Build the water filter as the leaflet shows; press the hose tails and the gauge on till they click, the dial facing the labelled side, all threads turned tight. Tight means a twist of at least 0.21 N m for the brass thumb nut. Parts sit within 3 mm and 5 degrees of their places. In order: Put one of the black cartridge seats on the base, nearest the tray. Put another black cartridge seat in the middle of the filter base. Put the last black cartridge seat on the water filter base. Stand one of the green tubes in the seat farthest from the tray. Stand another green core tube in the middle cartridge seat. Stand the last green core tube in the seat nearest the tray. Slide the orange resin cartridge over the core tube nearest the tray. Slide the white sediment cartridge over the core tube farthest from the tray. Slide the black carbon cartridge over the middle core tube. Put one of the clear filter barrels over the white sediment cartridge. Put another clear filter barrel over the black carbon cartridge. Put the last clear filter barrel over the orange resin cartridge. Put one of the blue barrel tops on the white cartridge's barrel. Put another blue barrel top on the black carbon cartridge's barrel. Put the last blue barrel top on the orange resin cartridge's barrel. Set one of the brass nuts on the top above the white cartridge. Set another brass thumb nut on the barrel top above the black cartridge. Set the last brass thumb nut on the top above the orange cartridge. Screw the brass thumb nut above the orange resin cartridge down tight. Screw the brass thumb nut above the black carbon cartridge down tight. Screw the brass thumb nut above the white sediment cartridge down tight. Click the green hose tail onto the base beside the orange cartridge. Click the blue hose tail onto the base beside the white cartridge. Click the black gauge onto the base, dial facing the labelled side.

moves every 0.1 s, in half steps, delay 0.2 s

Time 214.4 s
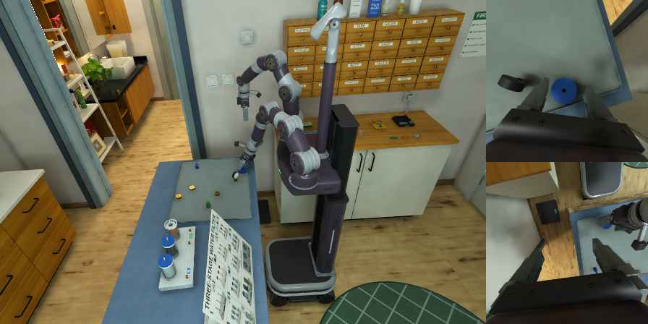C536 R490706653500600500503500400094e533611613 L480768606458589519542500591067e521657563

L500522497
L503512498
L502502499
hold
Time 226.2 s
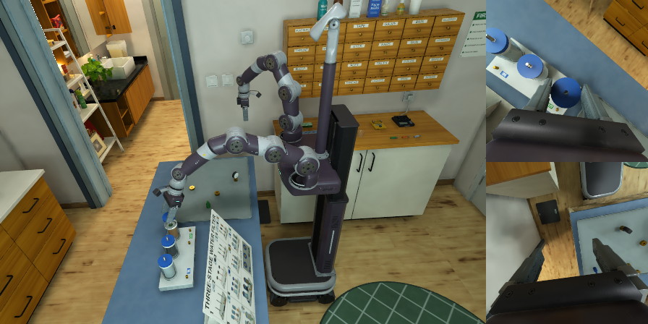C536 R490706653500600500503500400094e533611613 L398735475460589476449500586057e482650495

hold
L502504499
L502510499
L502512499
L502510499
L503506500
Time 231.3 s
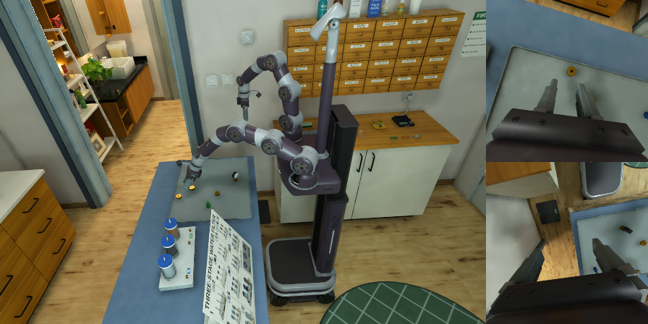C536 R490706653500600500503500400094e533611613 L405756558449586498496500600038e484662533

L506540550501510502500
L504540527501506502500
L501532509
L500516500
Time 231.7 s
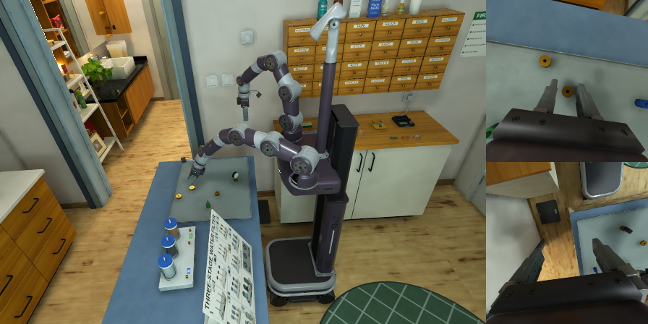C536 R489706653500600500503500400094e533611613 L406763568448585501502500600038e485672540

hold
L503498498
hold
hold
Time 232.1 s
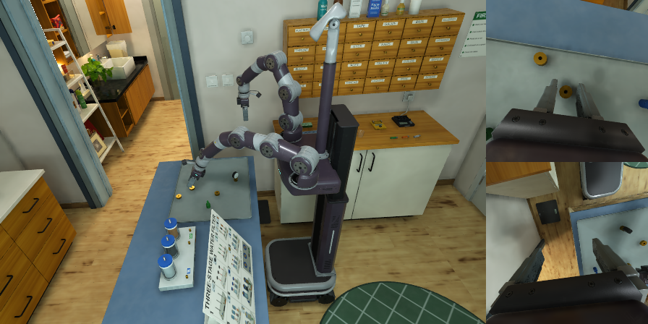C536 R490706653500600500503500400094e533611613 L406766568448585501502500600038e485674540

hold
hold
L502498496
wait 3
L502516499
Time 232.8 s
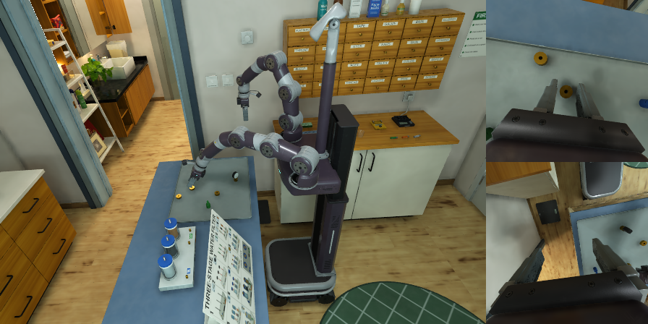C536 R490706653500600500503500400094e533611613 L406766568448585501502500600038e485674540

L502534499
L503538498
L502528499
L502514499
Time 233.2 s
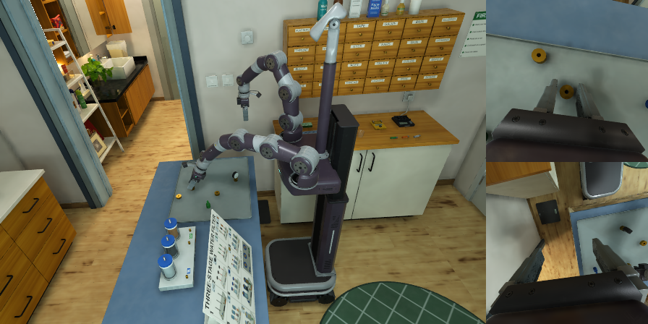C536 R489706653500600500503500400094e533611613 L406772568448585501502500600038e484680540

hold
hold
L502498499501500502495
L502498499
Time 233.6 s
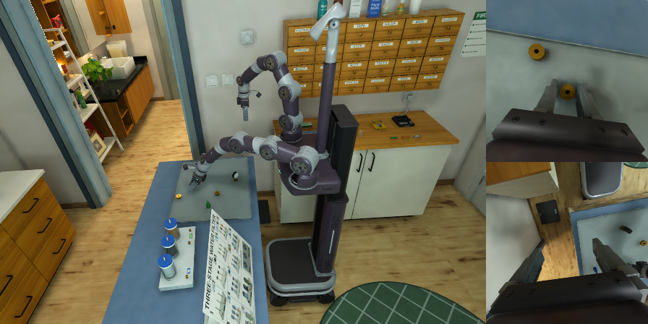C536 R490706653500600500503500400094e533611613 L406774568448585501502500600035e484682540

L503498498500500500495
hold
L503498498500500500495
hold
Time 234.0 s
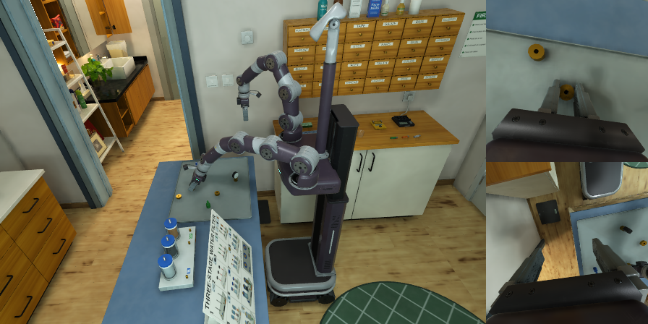C536 R489706653500600500503500400094e533611613 L406774568448585501502500600029e484682540

hold
hold
L502484472500496500500
L500470441500490500500
L499458417500488500500
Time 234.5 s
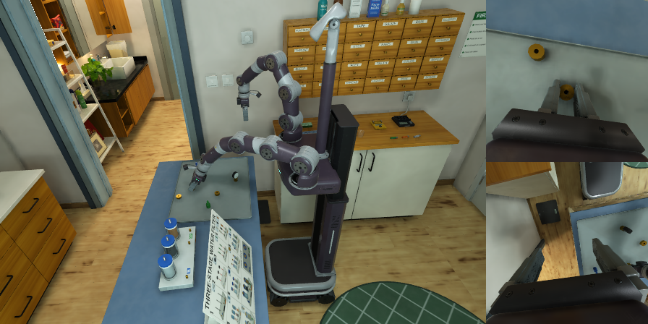C536 R489706653500600500503500400094e533611613 L405772564447585500500500600029e484680539

L500452404500486500500
L501450398500484500500
L500450397499482498500
L500450397499482498500
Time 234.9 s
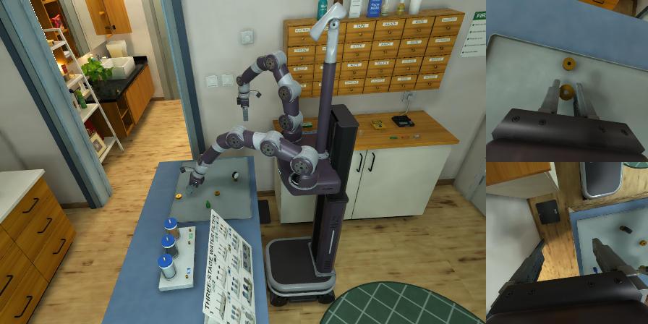C536 R490706653500600500503500400094e533611613 L405764547447585496491499600029e483666530

L500450397497482500500
L500450397498484501500
L500450397500484500500
L501450398500484500500
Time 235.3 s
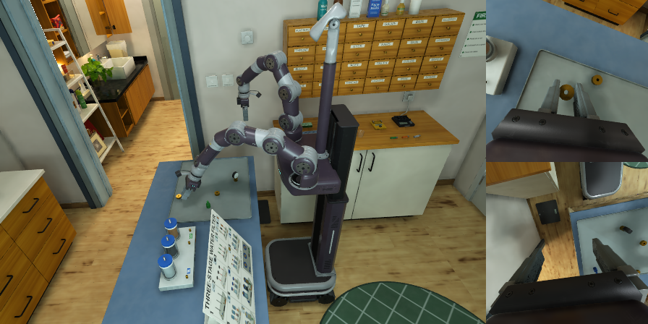C536 R489706653500600500503500400094e533611613 L404753526448585489479500598029e483655519

L499450400499484498500
L499450400499482498500
L501450398500482500500
L501450398500484500500
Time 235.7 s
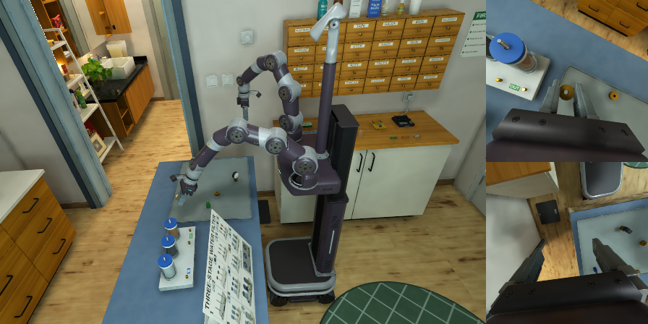C536 R490706653500600500503500400094e533611613 L404743504450585483467499595029e485647508

L501452398500484500500
L500458397497484500500
L497462396497484500500
L499470395500484500500
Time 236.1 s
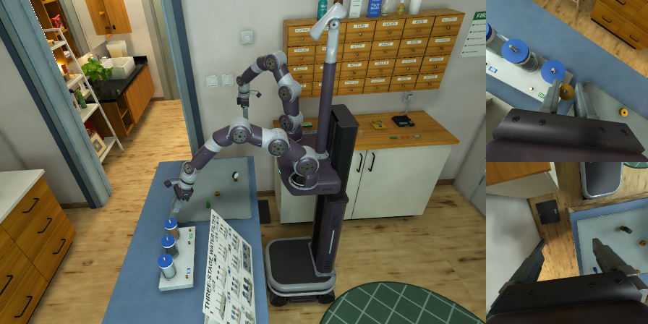C536 R490706653500600500503500400094e533611613 L404733482453585477456500590029e487642498

L501480391500482500500
L498488391498484501500
L500494390498484501500
L500496390498484501500
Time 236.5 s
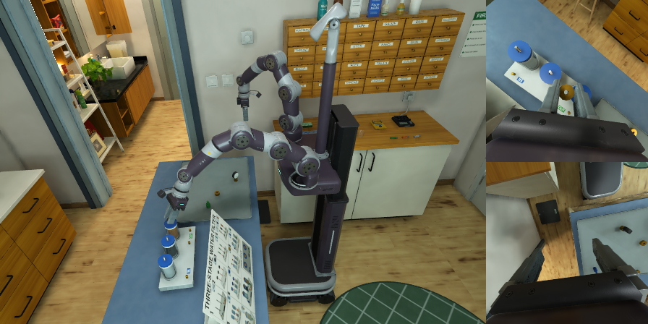C536 R490706653500600500503500400094e533611613 L403729459456585472446500584029e487643487

L499496392498484501500
L499498400498484501500
L501500408498486501500
L502512430498490501500
